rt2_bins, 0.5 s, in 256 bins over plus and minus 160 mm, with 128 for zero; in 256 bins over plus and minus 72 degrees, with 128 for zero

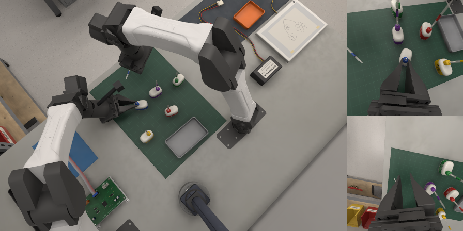R 466 -212 899, 8 -15 -99, -92 -38 -1, 24. L 366 -61 847, -30 -61 -73, -90 44 -1, 13. Camera 125 -22 1556, 16 -15 -97, -68 -73 0

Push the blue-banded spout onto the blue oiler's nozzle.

0 128 128 128 128 128 128 172 130 128 144 129 129 128 246
